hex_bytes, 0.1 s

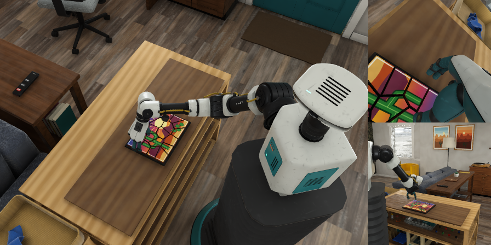R -165 1344 753, 6 99 11, -47 12 -87, 74, tips 15 2 125, 24 91 126, 6 92 125, -10 40 61, -22 39 56. Base. Camera 1428, 1 84 54, 100 -2 0

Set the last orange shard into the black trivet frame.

8317387357CA8078003978008008008008008008008008008037FD8147FC7FD811800800800
